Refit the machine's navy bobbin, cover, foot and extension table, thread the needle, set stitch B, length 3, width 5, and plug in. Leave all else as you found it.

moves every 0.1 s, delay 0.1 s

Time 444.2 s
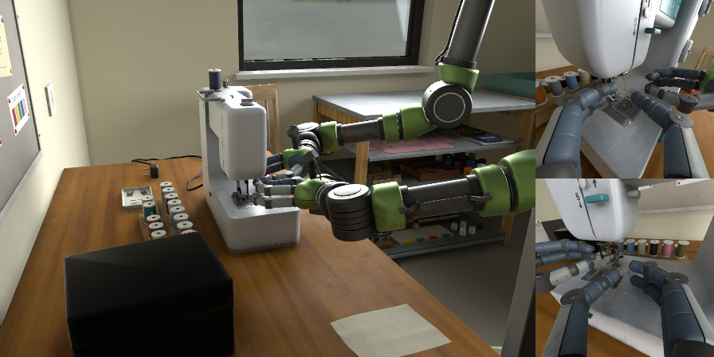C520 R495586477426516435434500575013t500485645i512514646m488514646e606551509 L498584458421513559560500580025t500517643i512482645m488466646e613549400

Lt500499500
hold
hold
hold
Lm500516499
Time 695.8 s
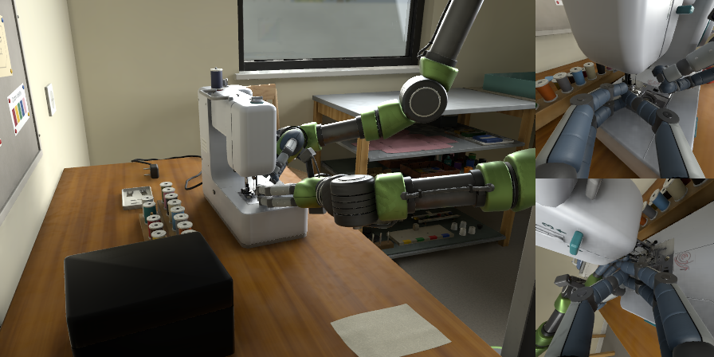C520 R501581471464528411455578543000t500496644i512503646m488503646e592548511 L497587457417521552554510583000t500504644i512495645m488496646e615549400

hold
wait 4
L500498498
R502499500 L501498497
L502498495
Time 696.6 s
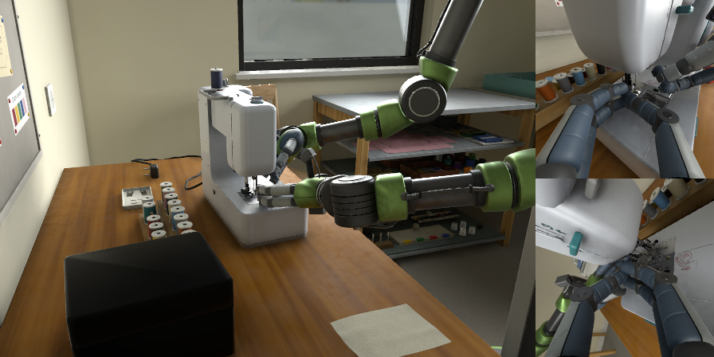C520 R501580471465528411455579542000t500496644i512503646m488503646e592548511 L497587457417521552554510583000t500504644i512495645m488497646e615549400

R503499501 L504498494
L504497491502500501500
L504497490504500501500
R502499500 L504497488506499501500t500496498i500503499
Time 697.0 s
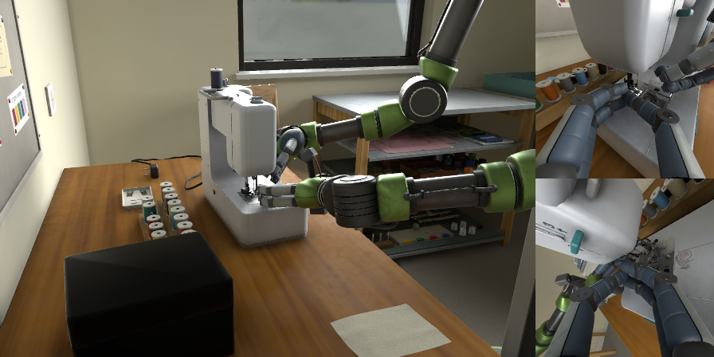C520 R502580471465528411455579542000t500496644i512503646m488503646e592548511 L497586456417520552554510583000t500504644i512495645m488497646e616549400

R503499500500499500500 L503496488506499502500t500495498m500504498
L500495490507499502500t500494498i500504499m500505498
R503498500 L496494492507500503500t500494497
L493494494508500503500t500497498i500503499m500504498
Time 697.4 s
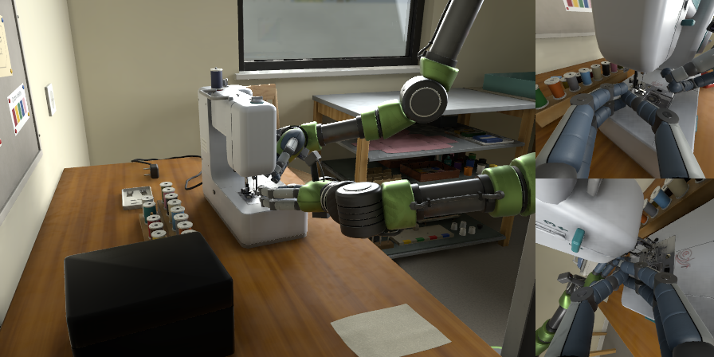C520 R502580471465528410455579542000t500496644i512503646m488503646e593548511 L498585452416516552554506584000t500503644i512495646m488497646e617550399

R502498500 L491495495507499503500t500499500i500501500m500502500
R502499500 L492496500505497502500
R503499500 L494497505503496501500
L495498510501494501500m500502499
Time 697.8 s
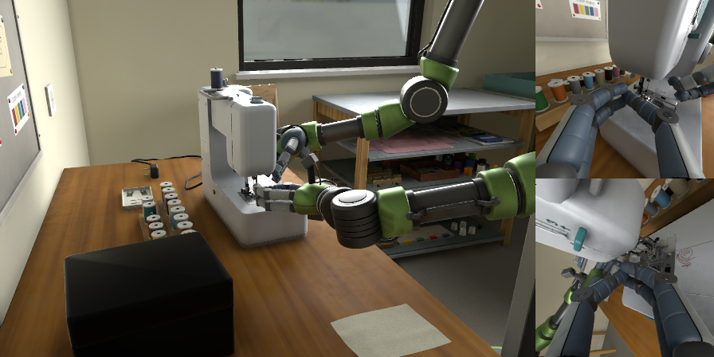C520 R502580471466528410455579542000t500496644i512503646m488503646e593548511 L495584451415510552553501585000t500504645i512495646m488496647e614549399

R503498500 L496499511500494500500t500499500i500501500
Lm500501499
hold
hold
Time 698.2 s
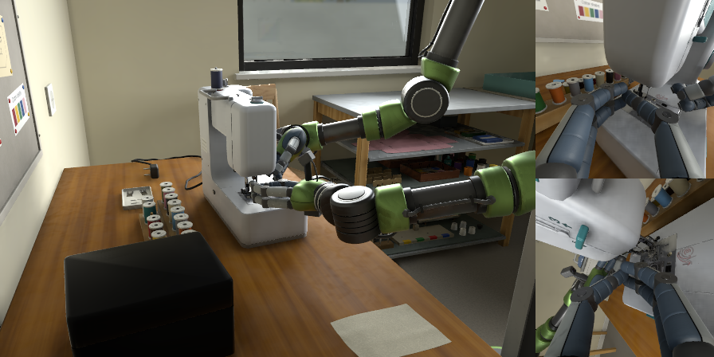C520 R503580471466528410455579542000t500496644i512503646m488503646e593548511 L493583454413509548548500588000t500504645i512495647m488496647e614549400

hold
hold
hold
hold
hold
L501499500
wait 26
R501500500500501501500
hold
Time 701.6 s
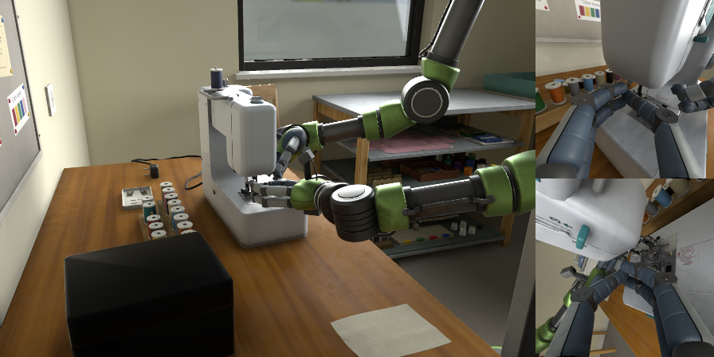C520 R503580471466528410455579542000t500496644i512503646m488503646e593548511 L493583454412509547547500588000t500504645i512495647m488496647e614549400

hold
hold
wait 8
R502499499500499499500
hold
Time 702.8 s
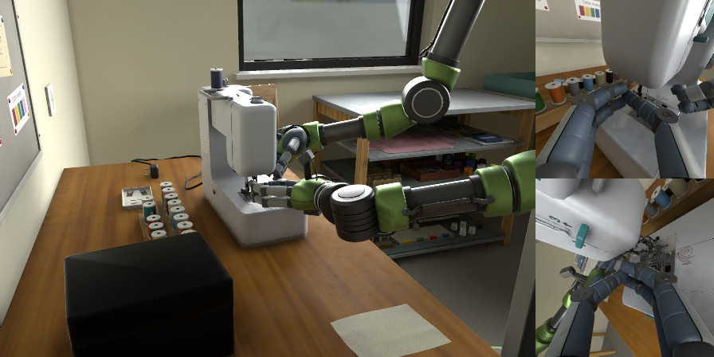C520 R503580471465528411454578542000t500496644i512503646m488503646e594548511 L493583454412509547547500588000t500504645i512495647m488496647e614549400

hold
R501499500
hold
hold
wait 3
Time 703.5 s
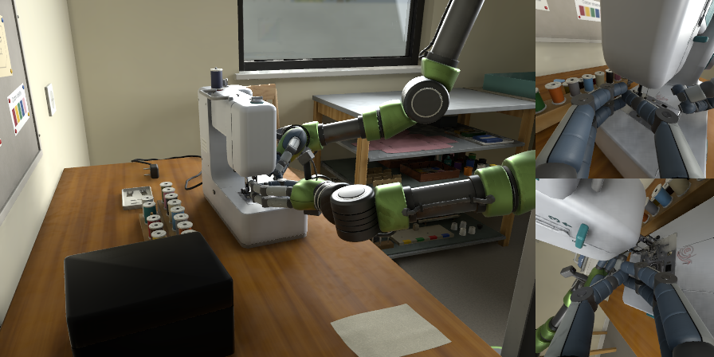C520 R503580471466528410455579542000t500496644i512503646m488503646e594548511 L493583454412509547547500588000t500504645i512495647m488496647e614549400

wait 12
R501498499
hold
R502498500
hold
R502498500
R502498500
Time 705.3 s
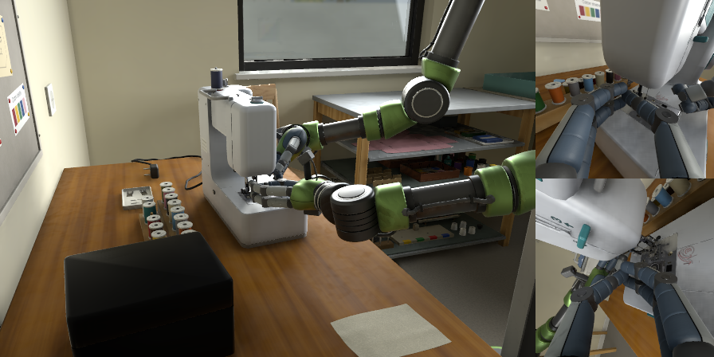C520 R503580471466528410455579542000t500496644i512503646m488503646e594548511 L493583454412509547547500588000t500504645i512495647m488496647e614549400

hold
hold
hold
Ri500494498
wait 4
L501500500501500501500
hold
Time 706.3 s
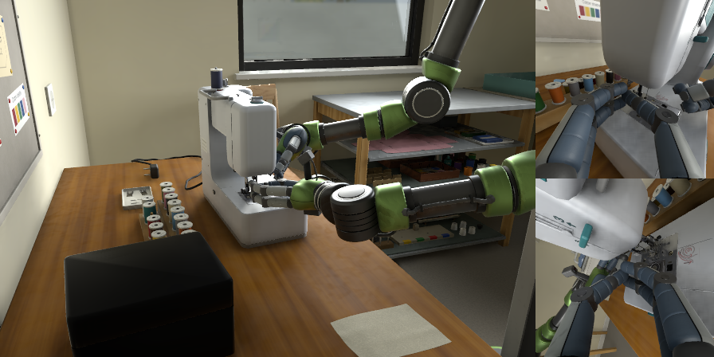C520 R504579471466528410455579542000t500496644i512503646m488503646e594548511 L493583454412509547547500588000t500504645i512495647m488496647e614549400

hold
L501499500500500500500
hold
hold
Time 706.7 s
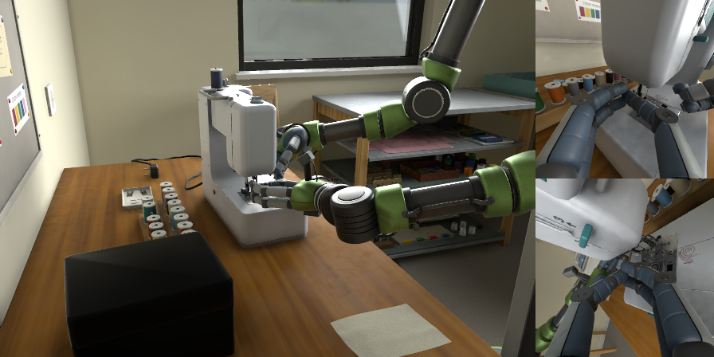C520 R504579471466528410455579542000t500496644i512503646m488503646e594548511 L493584454412508547547500588000t500504645i512495647m488496647e614549400

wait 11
L501499499
R501499500500501500500
hold
hold
hold
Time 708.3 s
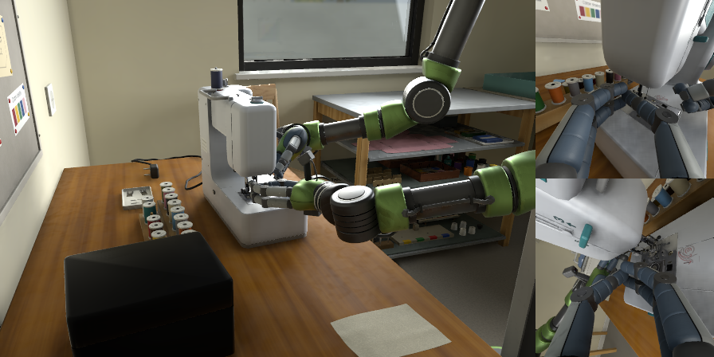C520 R504579472465528410455579542000t500496644i512503646m488503646e595548511 L493584454412509547547500588000t500504645i512495647m488496647e614549400

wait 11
R501499499500500501500
R501499499501499501500
L501499500499500500500
hold
hold
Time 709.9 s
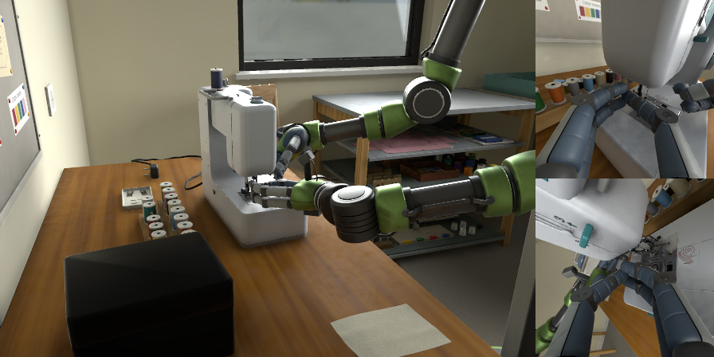C520 R503579471465528411455578542000t500496644i512503646m488503646e594548511 L493584454412509547547500588000t500504645i512495647m488496647e614549400

L501499499500500500500
hold
hold
hold
L501499500
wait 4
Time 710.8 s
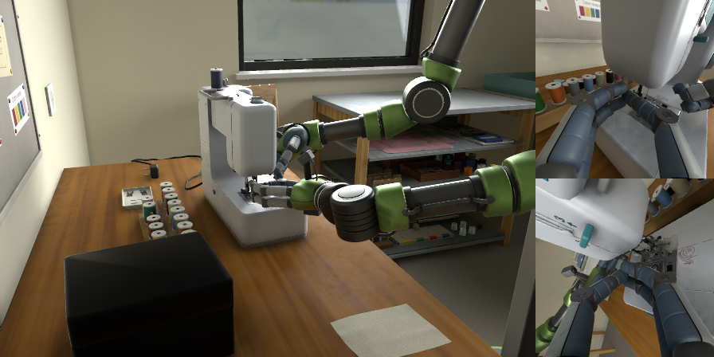C520 R503579471466528411454578542000t500496644i512503646m488503646e594548511 L493583454412509547547501588000t500504645i512495647m488496647e614549400

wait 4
R502500500499500500500
hold
hold
R501499500
hold
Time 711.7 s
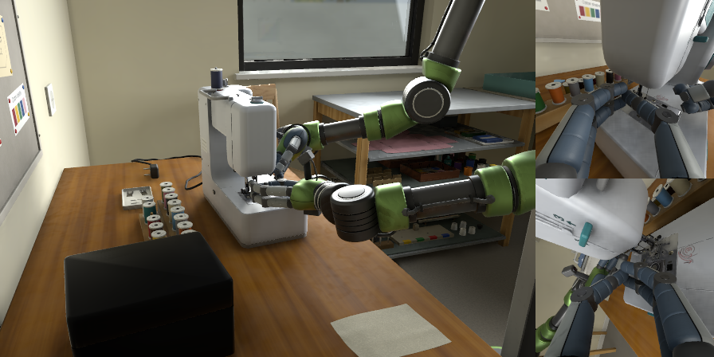C520 R504579472466528410454579542000t500496644i512503646m488503646e594548511 L493583454412509547547501588000t500504645i512495647m488496647e614549400

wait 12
R502498500
hold
hold
R502498500
R502498500499501500500
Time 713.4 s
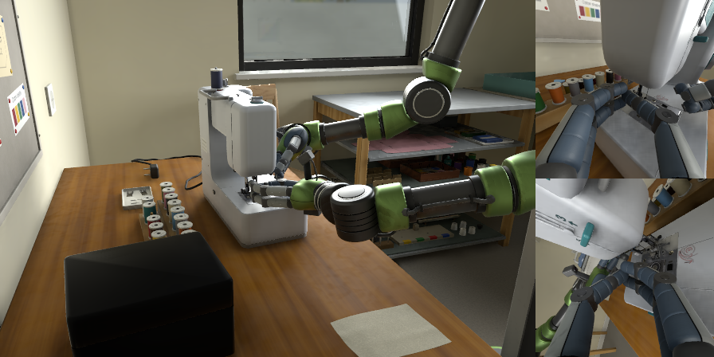C520 R504579472466528410454579542000t500496644i512503646m488503646e595548511 L493583454412509547547501588000t500504645i512495647m488496647e614549400

R502498500
hold
R501498500500500500500
hold
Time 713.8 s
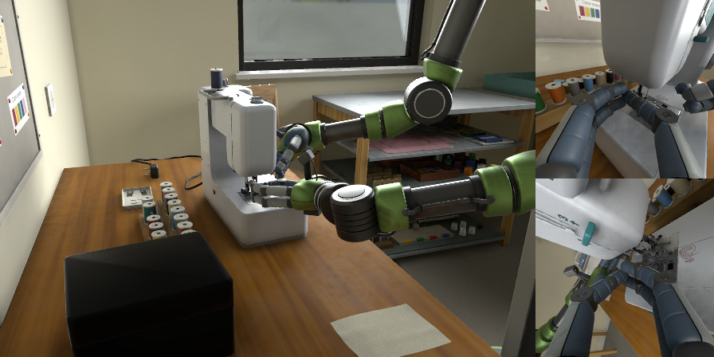C520 R504579472465527410455579541000t500496644i512503646m488503646e595549511 L493583454412509547547501588000t500504645i512495647m488496647e614549400

hold
hold
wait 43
L501500502501500500500
L501500503
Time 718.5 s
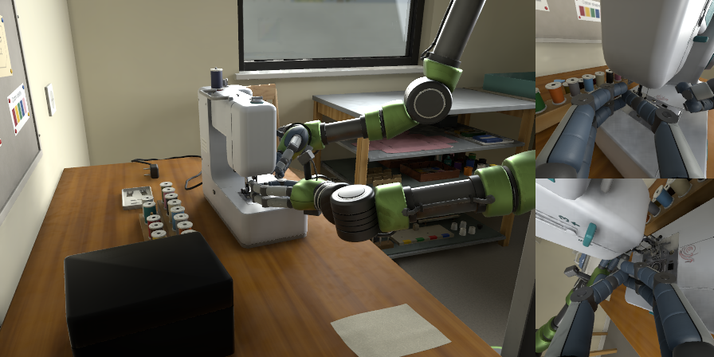C520 R504579472465527410455579542000t500496644i512503646m488503646e595549511 L493583454412509547547500588000t500504645i512495647m488496647e614549400

L501500504
L502500503
L503499502
L504499502
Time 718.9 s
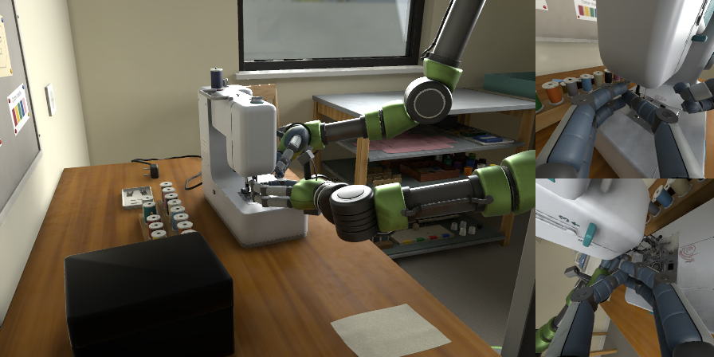C520 R504579472465527410455579542000t500496644i512503646m488503646e595549511 L493584455412509547547500588000t500504645i512495647m488496647e614549400

L504499502
L504499502
hold
L503499502
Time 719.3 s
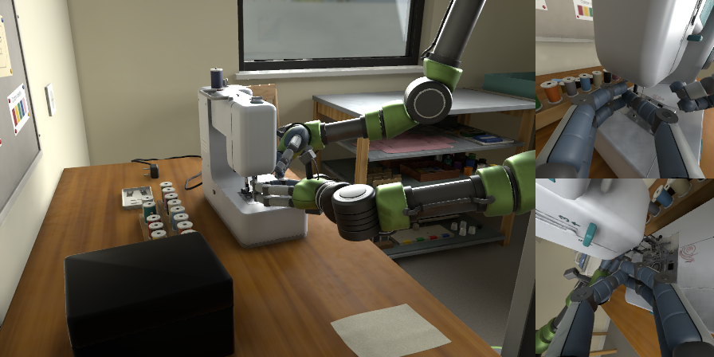C520 R504579472465527410455579542000t500496644i512503646m488503646e595549511 L494584456412509547547500588000t500504645i512495647m488496647e615549400

L504499502t500497499i500502499m500504499
L504499502m500504499
L504499502
L503499502t500500499i500501500m500501499
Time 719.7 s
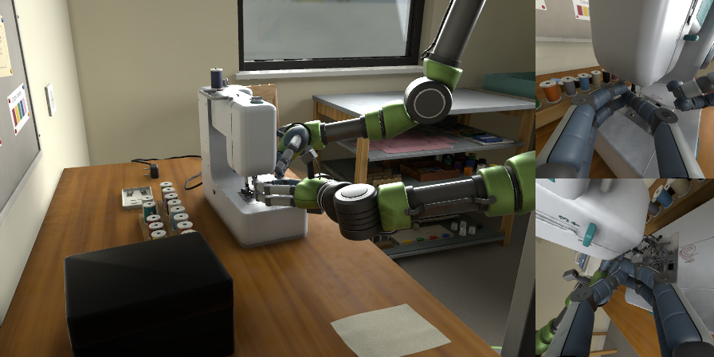C520 R504579472465527410455579542000t500496644i512503646m488503646e595549511 L495584457412509547547500588000t500504645i512495647m488496647e616549400

L503499502t500501500
L503500502t500500499
L504500502t500498499i500503499m500503499
hold
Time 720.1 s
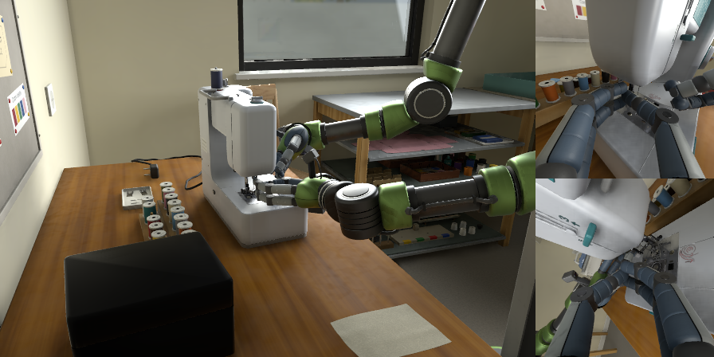C520 R504579472465527410455579542000t500496644i512503646m488503646e595549511 L495584457412509547547500588000t500504645i512495647m488495647e616549400

L503499501
Li500502499
Lt500496499m500504498
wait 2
Lt500497499i500503499
hold
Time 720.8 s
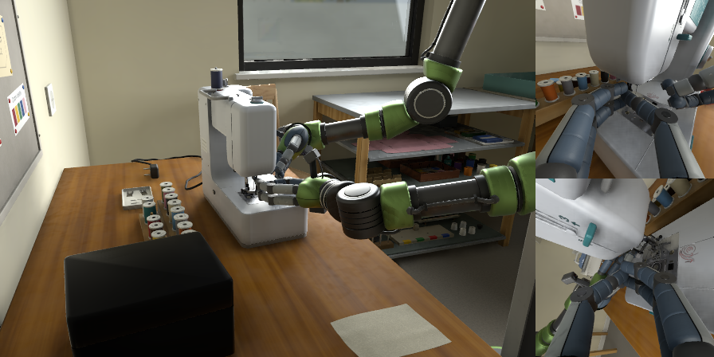C520 R504579472465527410455579542000t500496644i512503646m488503646e595549511 L496584458412509547547500588000t500503645i512495647m488496647e617550400

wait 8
L501499500501500501500
hold
R502500500500501500500
hold
hold
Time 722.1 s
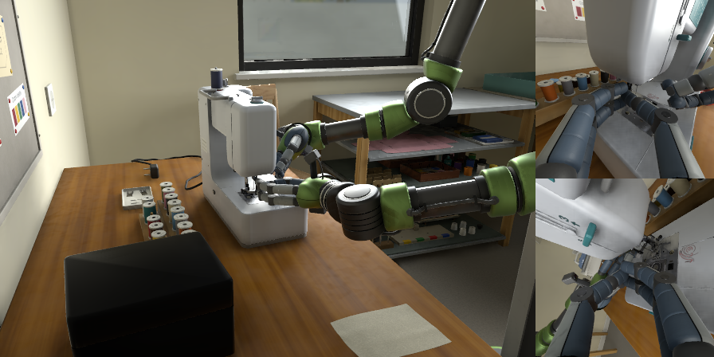C520 R504579472465527410455579542000t500496644i512503646m488503646e595549511 L496584458412508547547499588000t500503645i512495647m488496647e617550400

R501499500
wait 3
R500499499500499501500 L501499500499500499500
hold
hold
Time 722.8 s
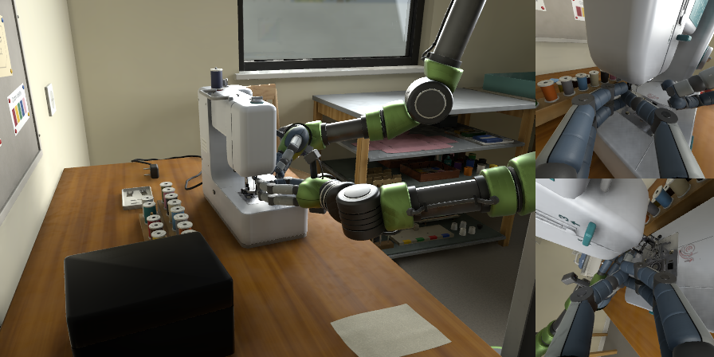C520 R504579472465527410455579542000t500496644i512503646m488503646e596549511 L496584458412508547547500588000t500503645i512495647m488496647e617550400

R501499500
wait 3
L502500498
R500499499 L503500497
L506500498498500500500
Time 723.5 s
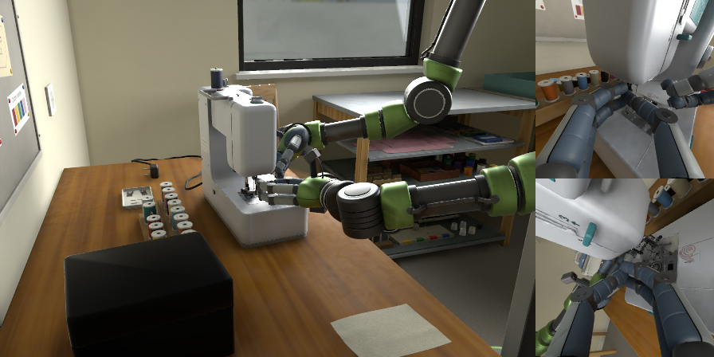C520 R504579472465527410454579541000t500496644i512503646m488503646e595549511 L496584457412509547547500588000t500503645i512495647m488496647e617550400

R500499499501500499500 L509500499496499499500t500500499i500501499m500502499
R500499499 L511500501495499499500t500499499
R500500499 L512501502494499498500t500498499i500502499m500503499
R500500499 L511502502493499497500t500495498i500504498m500505498
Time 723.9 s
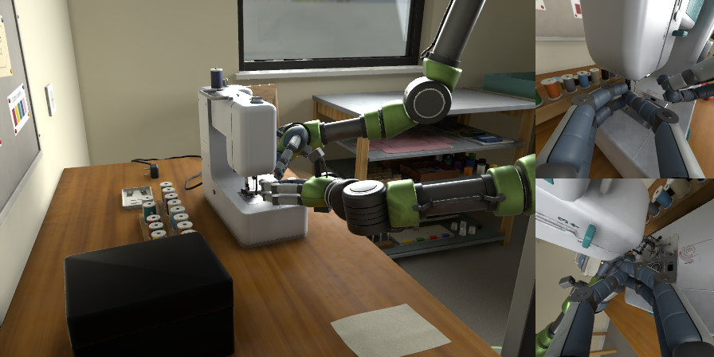C520 R504579472465528410455579542000t500496644i512503646m488503646e595548511 L499584457412512546547503588000t500504645i512495646m488496646e620550400

R499500499 L509503501492499497500t500494498i500505498
L507503501491500496500t500497499i500503499m500503499
L506503501491500496500t500499500i500501500m500501500
L504502501t500500499
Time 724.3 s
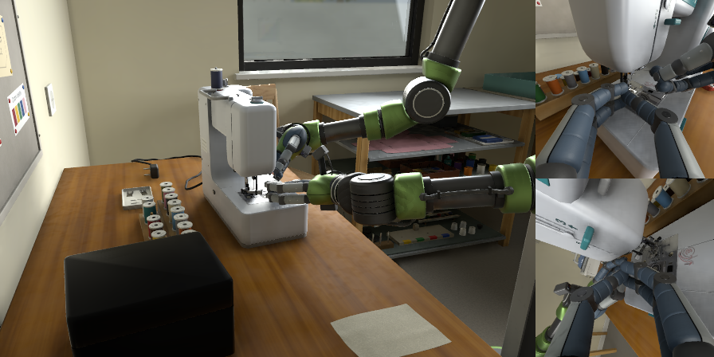C520 R503579471465528411455579542000t500496644i512503646m488503646e594548511 L501585458412519544546509588000t500503645i512495646m488496647e623551399

Lt500500499i500501500
L502500500t500499500
Lt500498500i500502499m500502499
hold
Lt500499499i500501499m500501499
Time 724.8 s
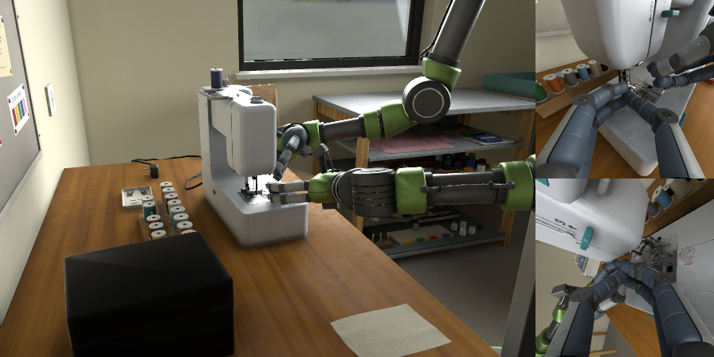C520 R503579471465528411455579542000t500496644i512503646m488503646e594548511 L502586458413522543546512588000t500504645i512495646m488496646e624551399

hold
hold
Lt500498499i500502499m500502499
hold
Lm500503499
hold
hold
Lm500502499
hold
hold
hold
hold
hold
hold
hold
hold
hold
hold
hold
R500499499
L501499499
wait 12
R502500500
hold
hold
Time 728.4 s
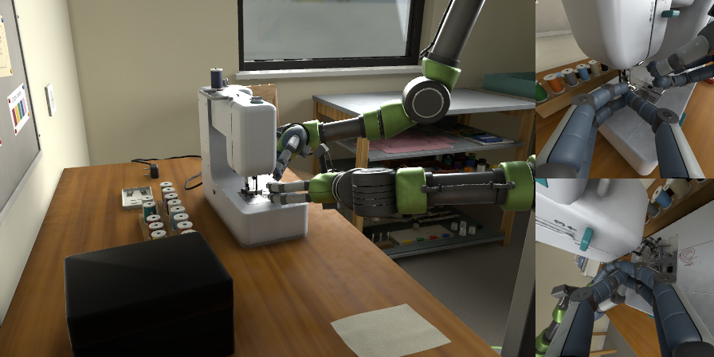C520 R503579471465528411455579542000t500496644i512503646m488503646e594548511 L502586458413522543546512588000t500504645i512495646m488496646e624551399

R501499500
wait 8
R500501499500500501500
R499503499
R498503499
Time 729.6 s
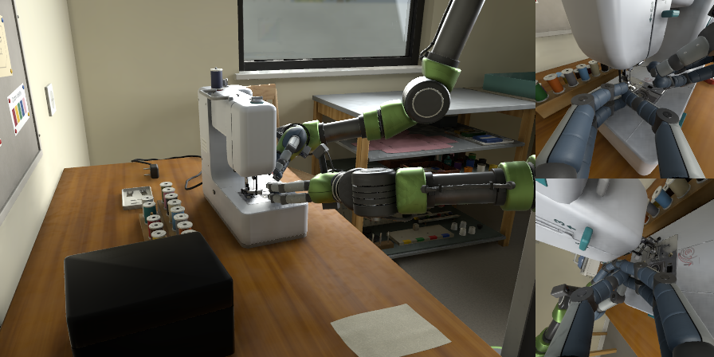C520 R503579471465528411455579542000t500496644i512503646m488503646e594548511 L502586458413522543546512588000t500504645i512495646m488496646e624551399

R497503499
R497501499
R497501498
hold
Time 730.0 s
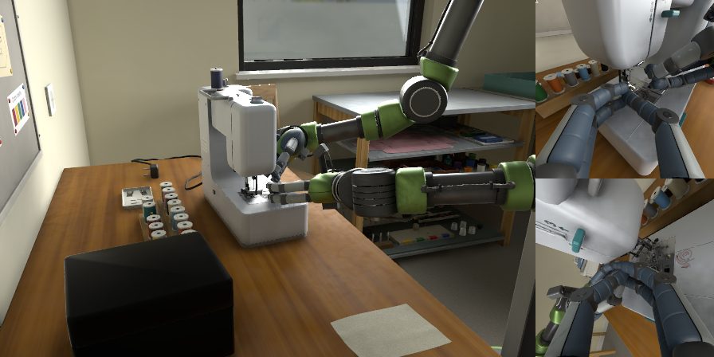C520 R502580471465528410455579542000t500496644i512503646m488503646e592548511 L502586458413522543546512588000t500504645i512495646m488496646e624551399

Lm500501499
hold
hold
hold
hold
hold
hold
hold
R501499500
Lm500502499
hold
Lm500503499
hold
hold
hold
Lm500502499
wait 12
R501500500503500506500
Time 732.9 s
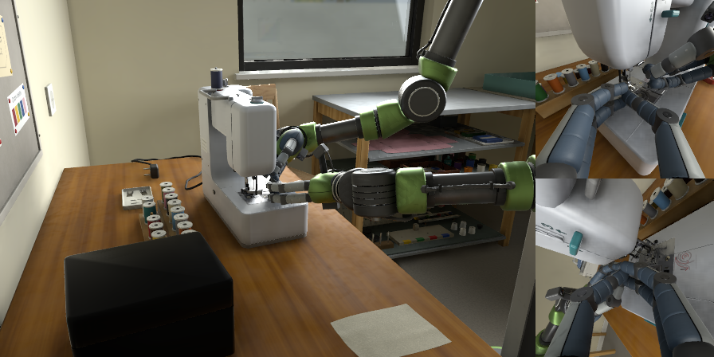C520 R501581471465528411455578542000t500496644i512503646m488503646e592548511 L502586458413522543546512588000t500504645i512495646m488496646e624551399

R500501501505501511500
R500501501507501515500
R500501502508501517500
R501502502509501517500
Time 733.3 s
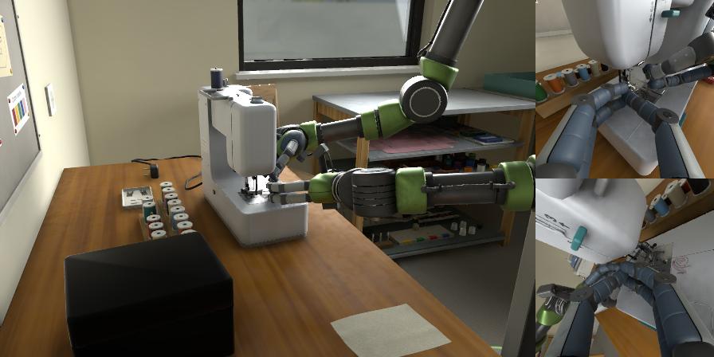C520 R501581471461528412447571546000t500496644i512503646m488503646e592548511 L502586458413522543547512588000t500504645i512495646m488496646e624551399

R501502502509502517500
R501502501510502517500
R501502501511502516500
R501502501511502516500
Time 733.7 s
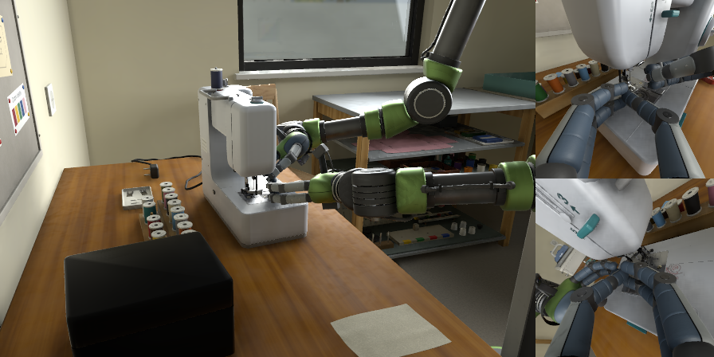C520 R501582472454529416436555554000t500496644i512503646m488503646e595549511 L502586458413522543547512588000t500504645i512495646m488496646e624551399

R501502502512502516500
R502502502512502516500
R502502502512502515500
R501502501512502515500
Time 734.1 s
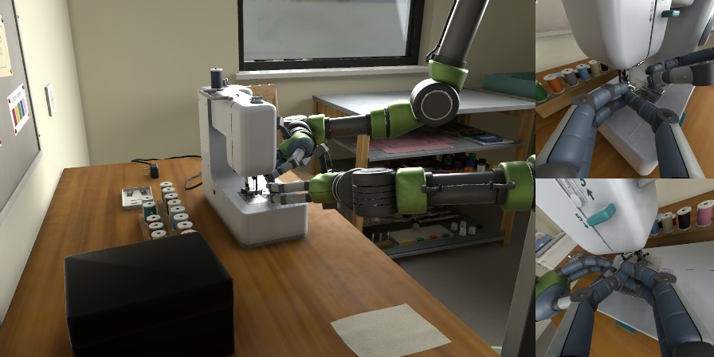C520 R501583473447532421430536561000t500496644i512503646m488503646e599549510 L502586458413522543547512588000t500504645i512495646m488496646e624551399

R501502501512501514500
R501501500512501513500
R501501501511500513500
R502502500511500513500
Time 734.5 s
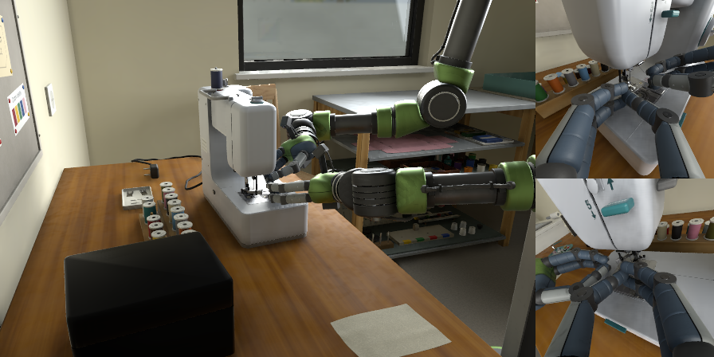C520 R501584473442533426427517566000t500496644i512503646m488503646e603550509 L502586458413522543547512588000t500504645i512495646m488496646e624551399

R502502501511500512500
R501501500508500509500
Lm500501499
hold
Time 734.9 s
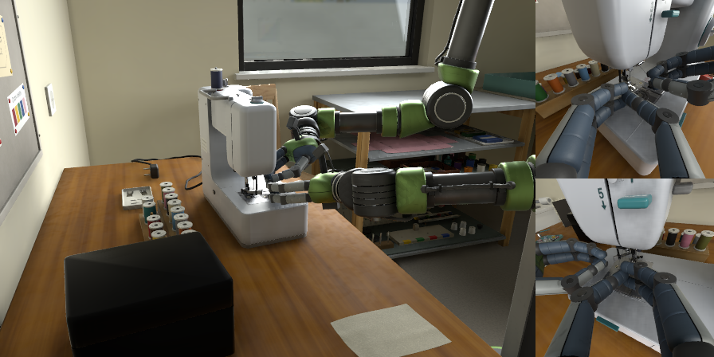C520 R501584474438534430426502567000t500496644i512503646m488503646e606551508 L502586458413522543547512588000t500504645i512495646m488496646e624551399

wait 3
Rt500503499i500498499m500498499 Lm500502500
Rt500497500i500503500m500503500
Rt500493501i500507500m500507500
Rt500493501i500507500m500506500
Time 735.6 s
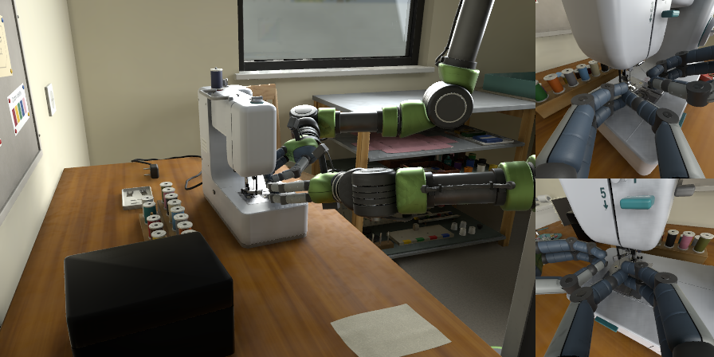C520 R501584473437534430425500567000t500495644i512505646m488505646e606551508 L502586458413522543546512588000t500504645i512495646m488496647e624551399

Rm500505501
Rt500495501i500505501m500505501
hold
hold
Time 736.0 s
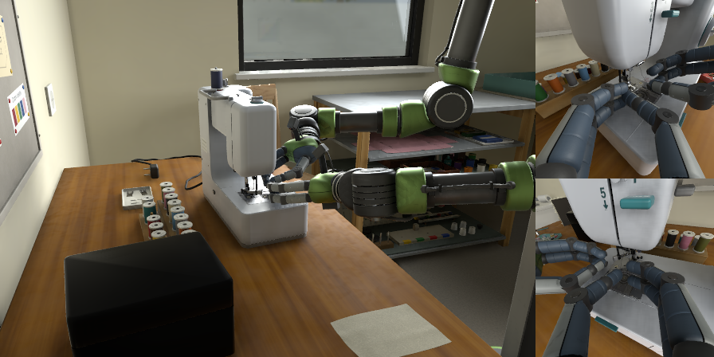C520 R501584473437534430425500567007t500487646i512511647m488511647e606551508 L502586458413522543546512588000t500504645i512495646m488496647e624551399

Rt500499500
Rt500497500i500503500m500503500
Ri500503500
hold
Lm500502499
Rt500498500i500502500m500502500
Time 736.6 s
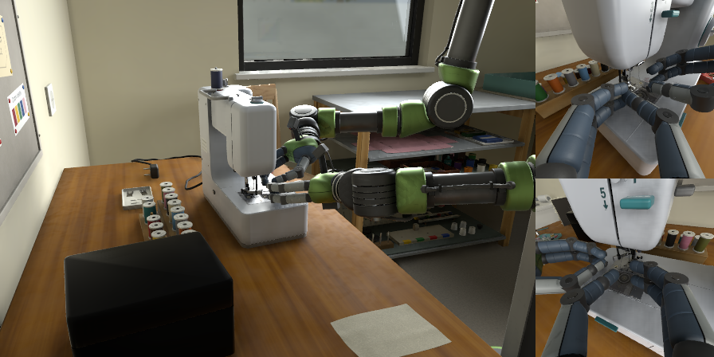C520 R501584473437534430425500567017t500483646i512516647m488516647e606551508 L502586458413522543546512588000t500504645i512495646m488496646e624551399

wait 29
Lm500502499
hold
hold
hold
hold
hold
hold
hold
hold
hold
hold
hold
hold
hold
hold
hold
R502499500500501501500
hold
hold
hold
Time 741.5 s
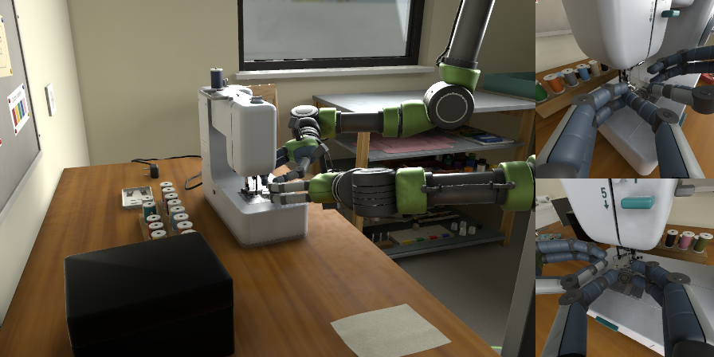C520 R501584474437533430426500567018t500482646i512517647m488517647e607551508 L502586458413522543547512588000t500504645i512495646m488496646e624551399

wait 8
R500500500500499499500
hold
hold
hold
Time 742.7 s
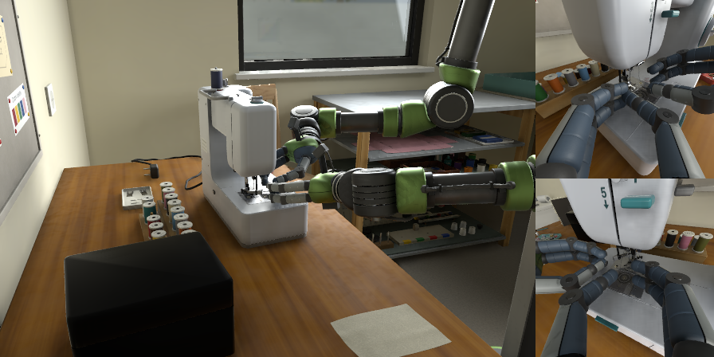C520 R501585474437534430426500567018t500482646i512517647m488517647e606551508 L502586458413522543546512588000t500504645i512495646m488496646e624551399

hold
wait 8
R499499501500499501500t500496500i500504500m500504500
R497500502t500497500
R495500503500499502500t500494500i500506500m500506500
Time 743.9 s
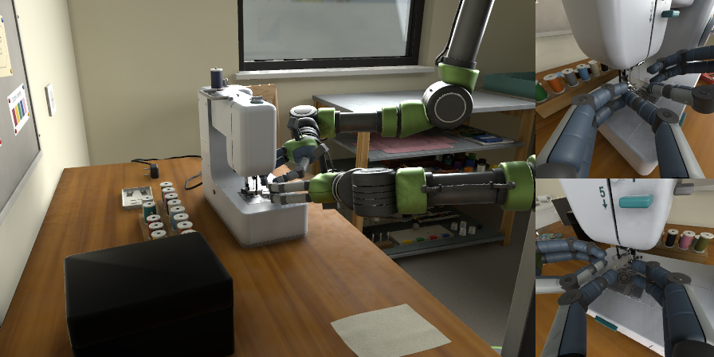C520 R500585474437534430425500566022t500480646i512519647m488519647e606551508 L502586458413522543546512588000t500504645i512495646m488496646e624551399

R494501503500499502500t500497500i500503500m500503500
R494500503500499503500t500493500i500507500m500507500
R494500504t500497500i500503500m500503500
R494500504501499502500t500493500i500508500m500507500
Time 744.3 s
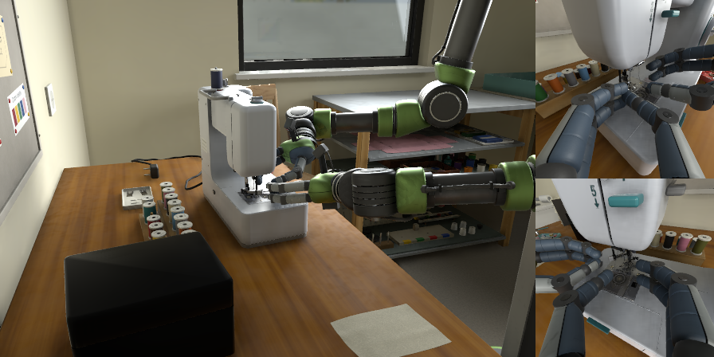C520 R498585475438532429424498566034t500474646i512525647m488525647e603550509 L502586458413522543546512588000t500504645i512495646m488496646e624551399

R494500504501499502500t500497500i500503500m500503500
R492500504500499502500t500492500i500508500m500508500
R491500505500499503500t500497500i500503500m500503500
R490501505t500492500i500508500m500508500
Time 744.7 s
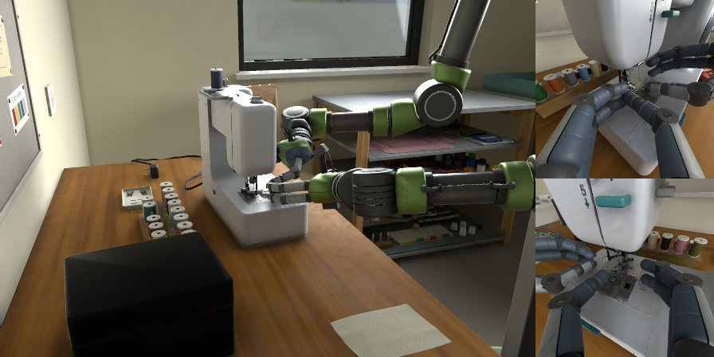C520 R496585476438531428424497565046t500467646i512531647m488531647e601550510 L502586458413522543546512588000t500504645i512495646m488496646e624551399

R490501505500500502500t500497500i500503500m500503500
R490501505500500502500t500492500i500508500m500508500
R490500505500500503500t500497500i500503500m500503500
R491501505t500492500i500508500m500508500
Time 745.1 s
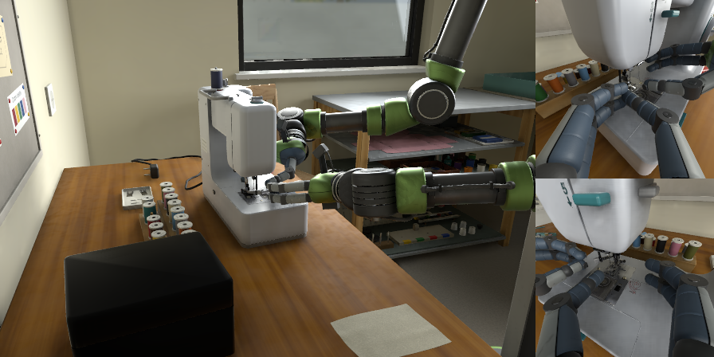C520 R492586478437529428424495564059t500461646i512537647m488537647e597549511 L502586458413522543546512588000t500504645i512495646m488496646e624551399

R491500505500499502500
R493500504
Rt500498499
R500500501500500501500
